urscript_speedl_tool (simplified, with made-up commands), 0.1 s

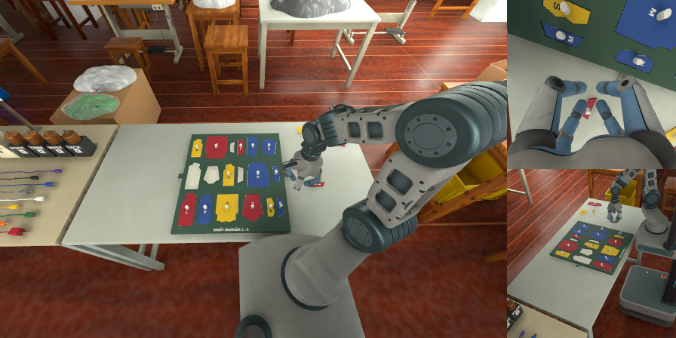R 179 649 388, 0 100 0, 42 0 91, 31, tips 0 -25 157, 25 0 157, 0 25 157, -25 0 157. Base. Head -4 56. Camera 719, 0 83 56, 100 0 0

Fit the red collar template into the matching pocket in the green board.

speedl(in_tool([-0.125, 0.126, 0.011, 0.02, 0.02, 0.66]), a=5)
rq_move(206)
set_thumb([0.000, 0.000, 0.000])
set_index([0.000, 0.000, 0.000])
set_middle([0.000, 0.000, 0.000])
set_ring([0.000, 0.000, 0.000])
set_base([0.000, 0.000, 0.00])
set_head([0.00, 0.00])
